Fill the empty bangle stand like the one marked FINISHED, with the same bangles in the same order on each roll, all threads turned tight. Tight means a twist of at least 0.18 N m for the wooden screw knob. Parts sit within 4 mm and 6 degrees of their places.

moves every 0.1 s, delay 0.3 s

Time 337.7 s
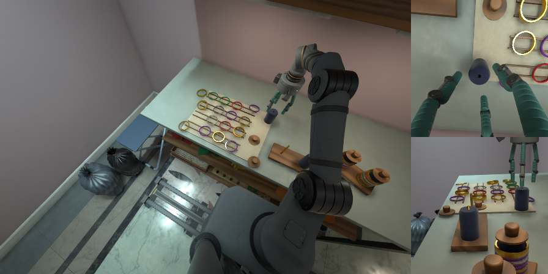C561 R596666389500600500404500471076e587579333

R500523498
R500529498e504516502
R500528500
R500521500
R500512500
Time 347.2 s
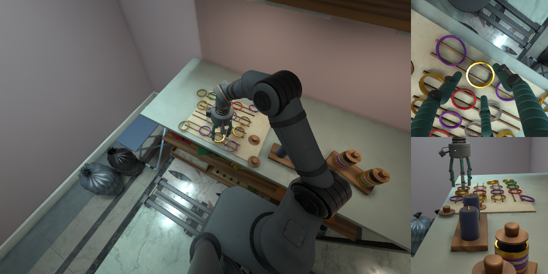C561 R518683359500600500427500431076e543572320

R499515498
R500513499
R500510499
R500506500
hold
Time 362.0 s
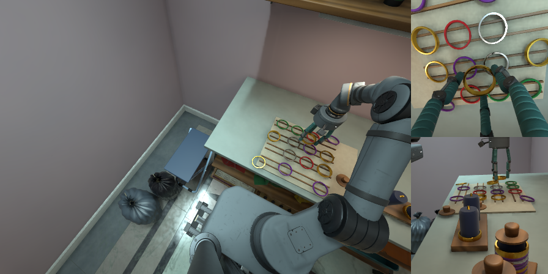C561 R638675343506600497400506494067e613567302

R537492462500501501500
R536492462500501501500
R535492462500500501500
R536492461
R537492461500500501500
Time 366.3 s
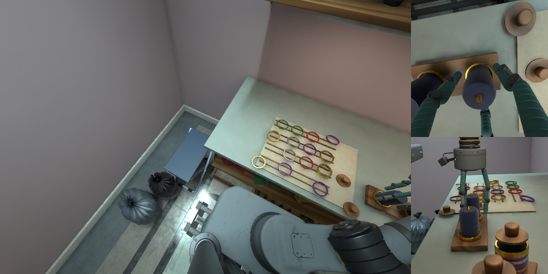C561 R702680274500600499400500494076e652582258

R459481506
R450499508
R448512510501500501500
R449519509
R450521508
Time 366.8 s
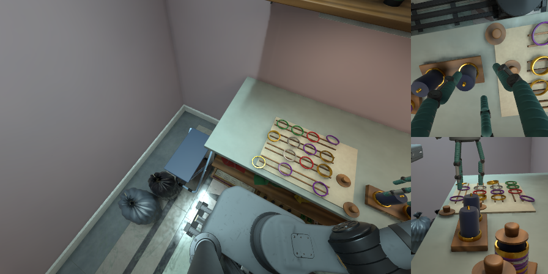C561 R689662276501600499400500494076e641565256

R449522509
R449523509e484496509
R450522509e485499510
R451522507
R455520507
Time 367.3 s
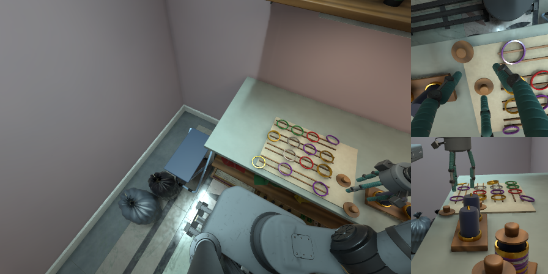C561 R661673282501600500400501494076e629556259

R465516506501500500500
R477510504
R488505501
hold
hold
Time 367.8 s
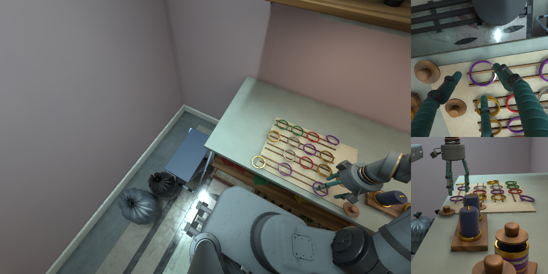C561 R638684286501600500400501494076e621556266

hold
R502508501499500501500
R503516502
R502516502
R501511500
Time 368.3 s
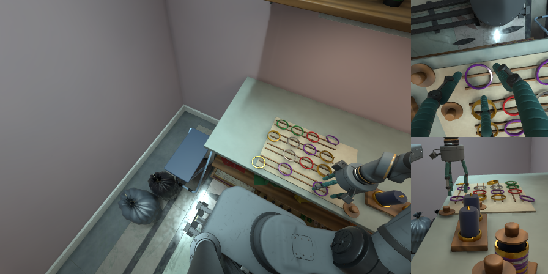C561 R636685286500600500400501494076e620557268

R500505499
R500501500
hold
R500500500500500500487
R500500500
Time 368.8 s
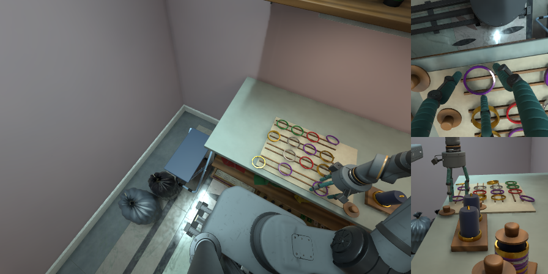C561 R637691286500600500400500494076e624562272

hold
hold
hold
hold
hold
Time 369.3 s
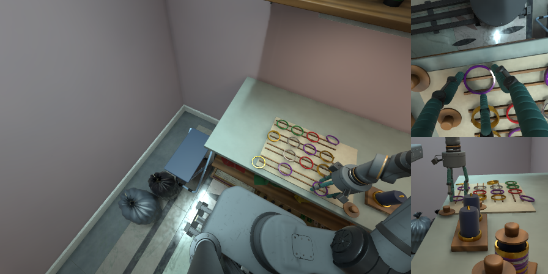C561 R637691286500600500400500494067e624562272

hold
R502489500
R506478499
R519473496
R534474494
R543477492
R546479491
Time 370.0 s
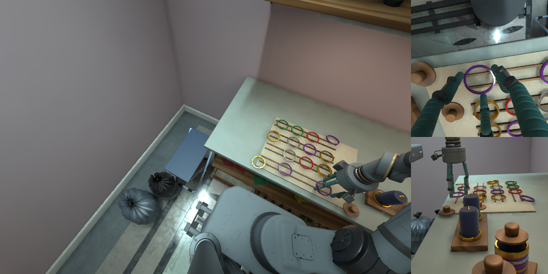C561 R641683286500600500400500494067e623557267

R546479491
R546480492
R546480492
R546482491
R548485491
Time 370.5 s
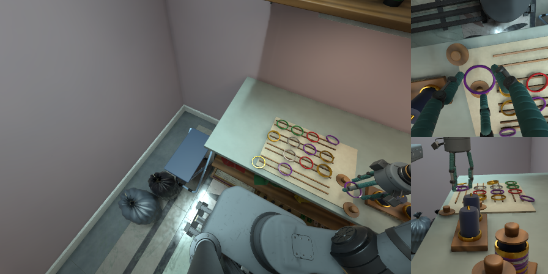C561 R663671281499600500400499494067e628556259

R549490491
R548496491
R545499492
R535500494500500499500
R524500497
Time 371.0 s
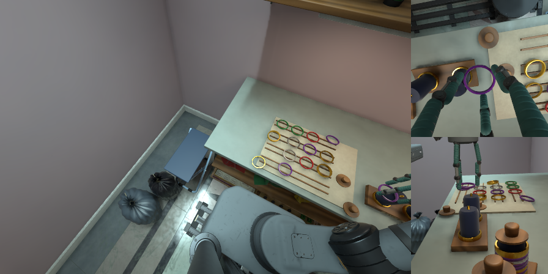C561 R688663276499600500400499494067e639563256

R512500499
hold
hold
hold
R501509500
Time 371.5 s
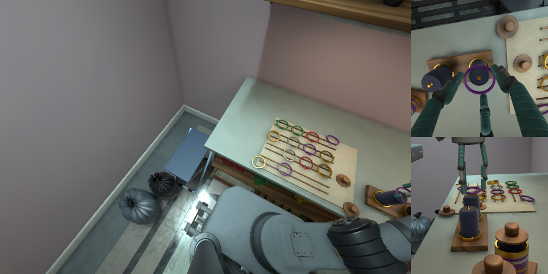C561 R702663274499600500400499494067e648573257

R501519500499500500500
R501529500
R500534501
R500533500
R500529500
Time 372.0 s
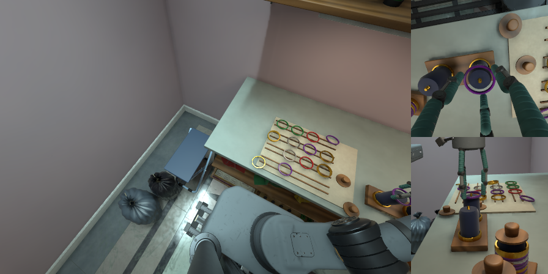C561 R702671273499600499400499494067e650577258

R500521500
R499513500
R499506500
hold
hold
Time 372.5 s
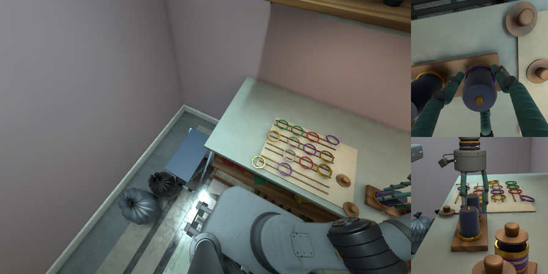C561 R702684274500600499400499494067e653583258

hold
hold
R500500500500500500510
R500500500500500500508
hold
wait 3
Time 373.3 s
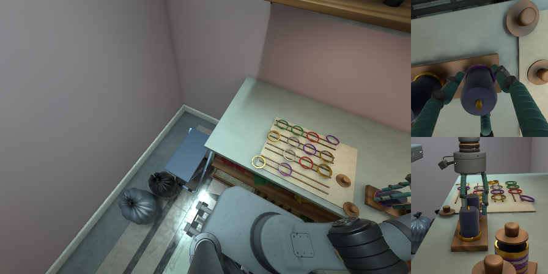C561 R702685274500600499400500494074e653583258

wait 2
R501487500
R501473500
R500460500e491482496
R497454503e488480497
R489460514
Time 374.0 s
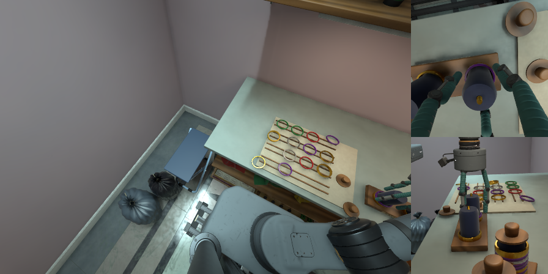C561 R702679274500600499400500494075e652580258

R479471528
R471490538
R468504541
R468514540
R470519539
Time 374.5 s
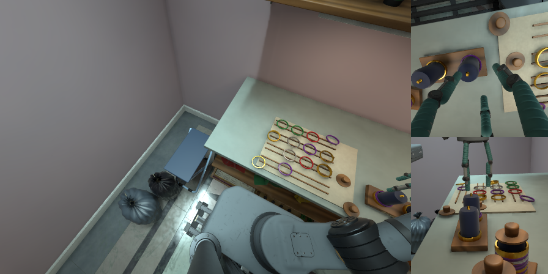C561 R696662282500600499400500494075e645571260

R470522539501500500500
R469522539
R470521538
R470521538
R471521538e489512525
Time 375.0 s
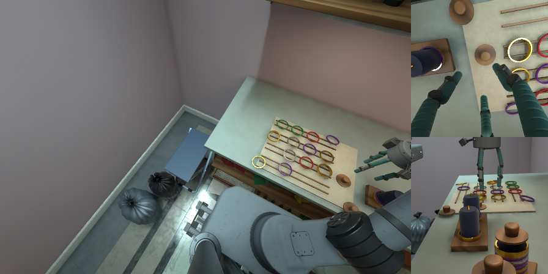C561 R679671304500600499400500495075e638568273

R473519536501500500500
R479515527
R486510518
R493505509
hold
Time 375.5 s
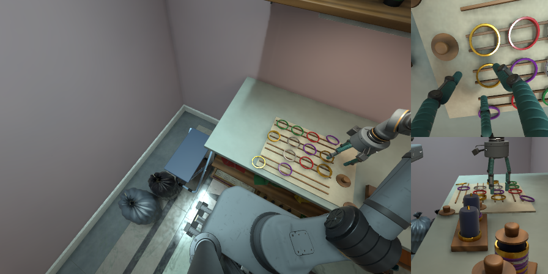C561 R664682324500600499400500495075e632574288

hold
hold
R500509500
R500517500
R500516500
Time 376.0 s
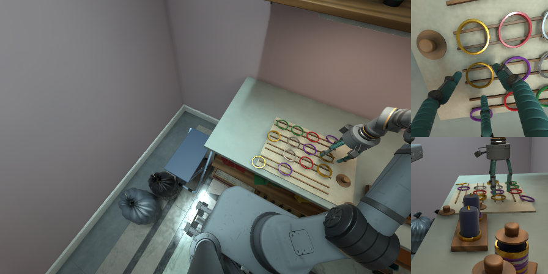C561 R661684327500600500400500495075e630575292

R500510500
hold
R500501500
hold
R500500500500500500488
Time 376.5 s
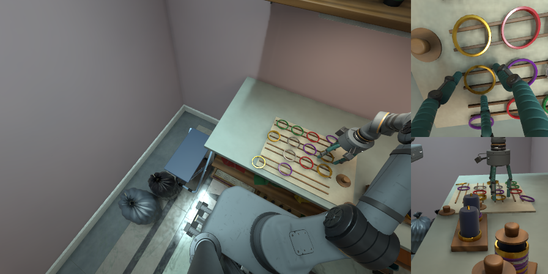C561 R661690327500600500400500495076e632579293

R500500500
hold
hold
hold
hold
hold
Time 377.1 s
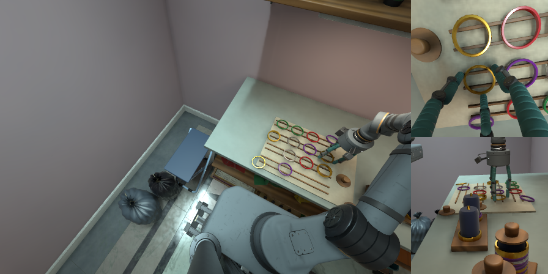C561 R661690327500600500400500495068e632579293

hold
R501489498
R504477495
R513472483
R522474471
R528477464
R529479463
R529479463
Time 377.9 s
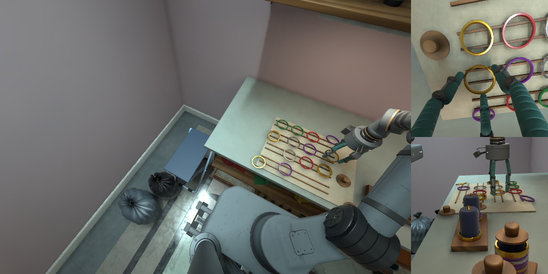C561 R664682324500600500400500494068e632574289

R529479463
R529480462
R530481463
R530485461
R530490461
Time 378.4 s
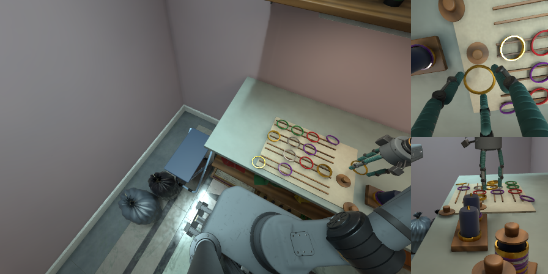C561 R680669302500600500400500494068e638568271

R530495461
R529498464
R522500473
R515500482
R507500491
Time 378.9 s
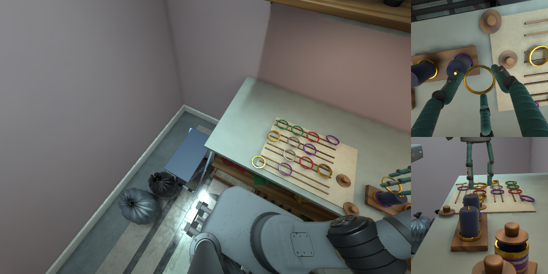C561 R697663280499600500400499494068e646571259

hold
hold
hold
R500508501
R500518501
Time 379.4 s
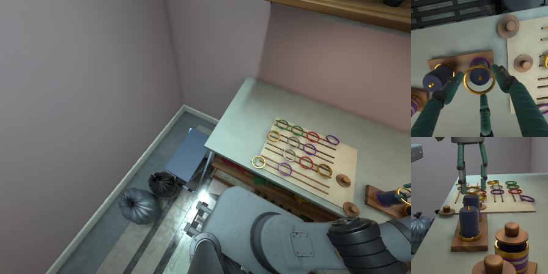C561 R702663273500600500400500494068e648573256

R500527501
R500531500
R500531500
R500527500e505515498
R500520500
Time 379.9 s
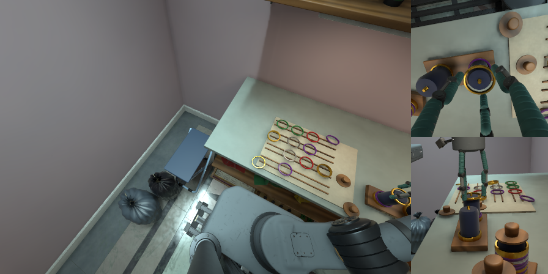C561 R702670274500600500400500494068e650576257

R500512500
R499505501
hold
R500500500
hold
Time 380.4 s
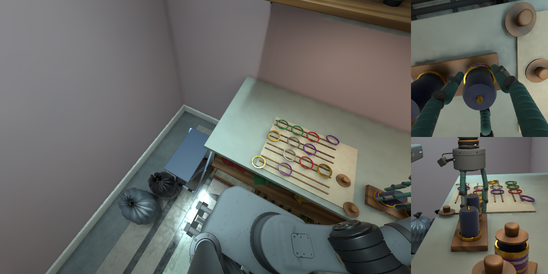C561 R702683274500600500400500495068e652582257

R500500500500500500510
R500500500500500500508
hold
hold
hold
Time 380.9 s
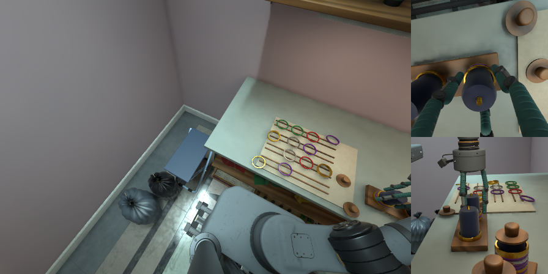C561 R702683274500600500400500495068e652583257

hold
hold
hold
R500488500
R500475500
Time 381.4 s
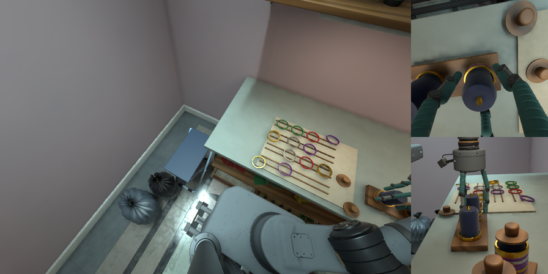C561 R702683274500600500400500495076e653583257

R500462501
R497456503
R488461514
R478474527
R470489537
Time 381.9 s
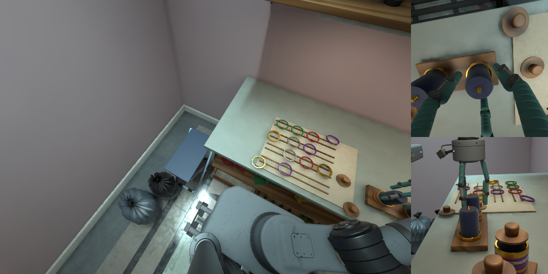C561 R702671274500600500400500494076e649575257

R467500540
R467506539
R468509539
R468510539
R467510539
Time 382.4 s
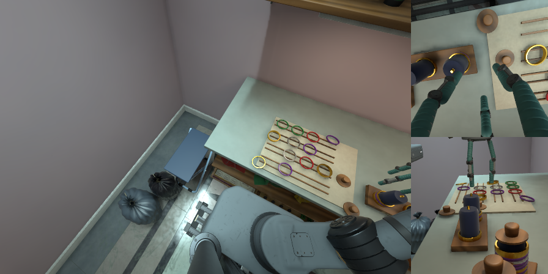C561 R690662289501600500400501495076e641567264

R467509540
R468509539e486503524
R468509539e486505524
R468509539e485505525
R467510540e485506528
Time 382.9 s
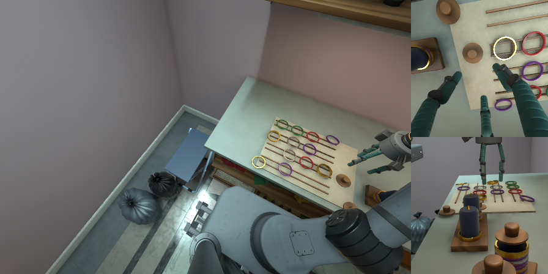C561 R672667311500600500400500495076e632565278

R468510539e485507527
R468510539
R468509539
R468509539
R468509540
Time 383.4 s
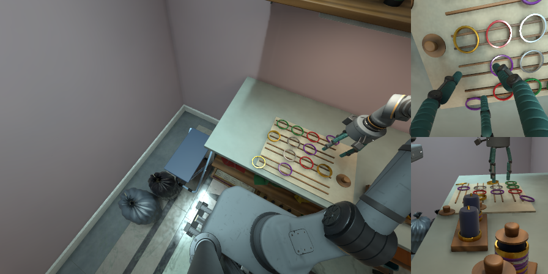C561 R653673334500600500400500495076e622569296

R468510539
R468510539
R468510539
R468509539501500499500
R469509538
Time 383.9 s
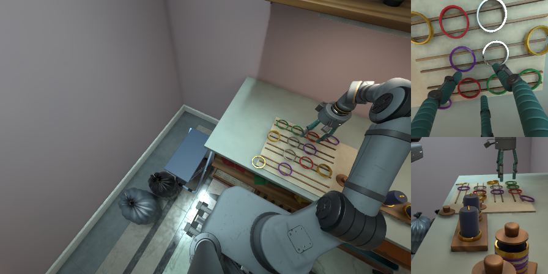C561 R637678354500600499400500495076e615574309

R471508536
R478507527
R486505518
R494502509
hold
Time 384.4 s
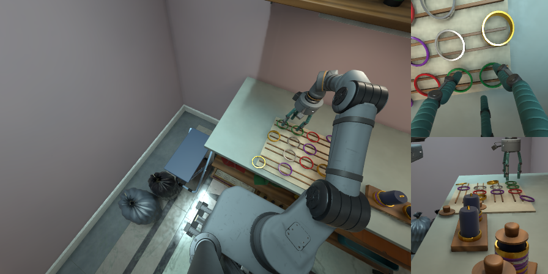C561 R620683375500600500400500495076e603583325

hold
hold
R498508498
R496516496
R497516497
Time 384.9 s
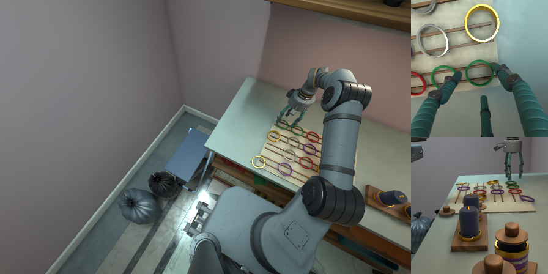C561 R616684380500600500400500495076e600586329

R499511499
hold
R501501500
hold
R500500500500500501488
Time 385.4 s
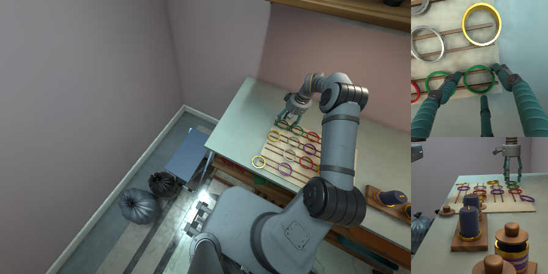C561 R615690379500600500400500495076e600589329

R500500500
R500500500500500500500
hold
hold
R500500500500500500495
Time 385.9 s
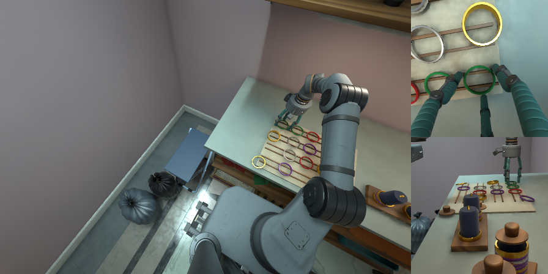C561 R615690379500600500400500495068e601589329

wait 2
R502488498
R506477493
R516477479e512482480
R525484466
R531488459
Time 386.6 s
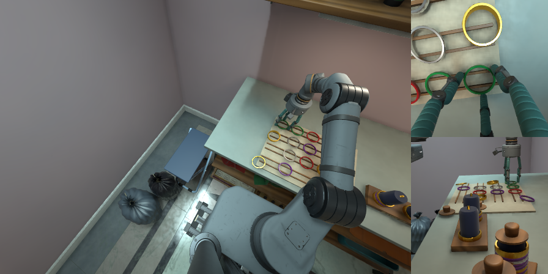C561 R616687378500600501400500495068e601585327

R532490457
R531491457
R532491457
R532491458
R532492458
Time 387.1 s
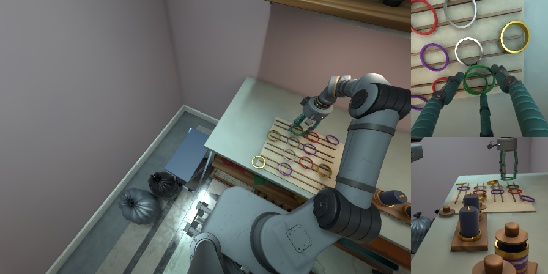C561 R628679361500600501400500495068e610576314

R532492458
R532491457
R532491457
R532491458
R532491458
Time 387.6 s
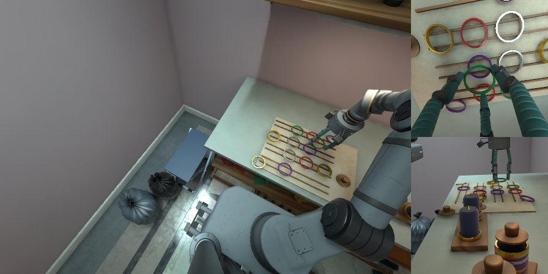C561 R646675338500600501400500495068e620568296

R532491458
R532491458
R532492458
R533491458
R532491459
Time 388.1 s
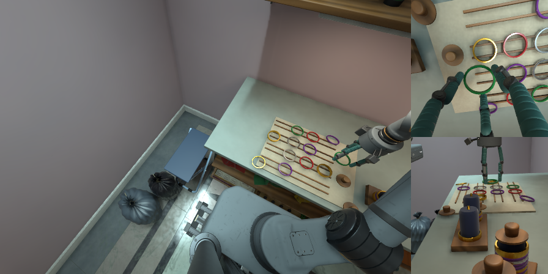C561 R665669312500600501400500495068e630563277

R531492459
R529493462
R523494471
R515496480
R507498490
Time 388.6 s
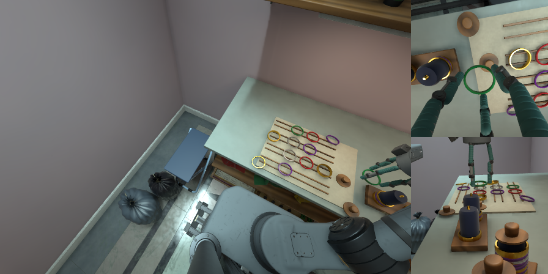C561 R681665291500600501400500495068e636563265

hold
hold
R500500501
hold
hold
